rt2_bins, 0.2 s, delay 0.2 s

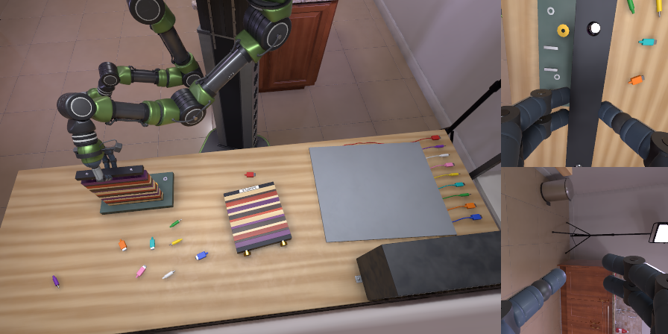R 360 -552 967, 62 -74 -26, 17 -20 97, 34, tips 0 -26 146, 12 25 146, -12 25 146. L 636 -131 1129, 4 1 -100, 90 42 4, 22, tips 0 20 145, 12 -19 146, -12 -19 146. Base. Camera 880 432 1923, -45 -15 -88, -32 95 0

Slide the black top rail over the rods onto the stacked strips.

0 128 128 128 128 128 128 186 128 128 128 128 128 128 128 128 128 128 128 128 128 128 128 241 128 128 128 128 128 128 128 128 128 128 128 128
